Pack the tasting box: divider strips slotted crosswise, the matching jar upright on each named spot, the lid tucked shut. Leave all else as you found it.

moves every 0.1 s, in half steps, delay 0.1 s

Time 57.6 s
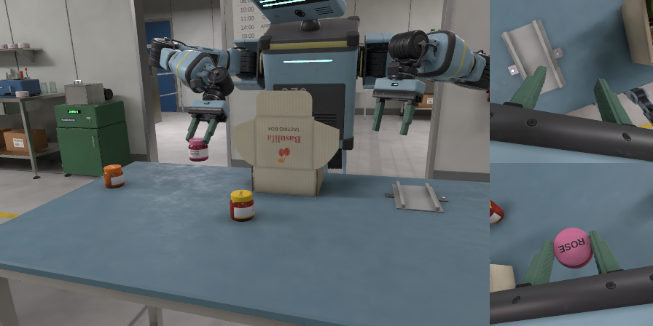C517 R463557507470571436410500543048e426496594 L591551484480597483436500577065e666516529

B494510490
hold
hold
hold
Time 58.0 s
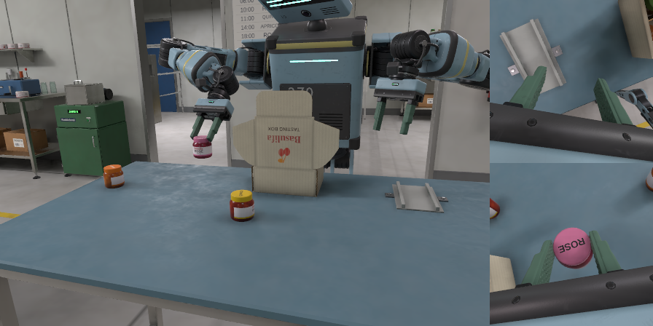C517 R464557512468571437411500546048e430496600 L591551485480597484439500579065e668516527

hold
hold
hold
hold
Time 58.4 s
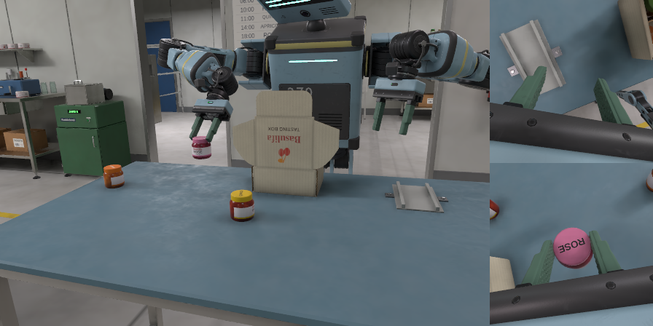C517 R464557512468571437411500546048e430496600 L591551485480597484439500579065e668516527

hold
R526498503500498500500
R558494507500496500500
R590492507500494500500e529490450
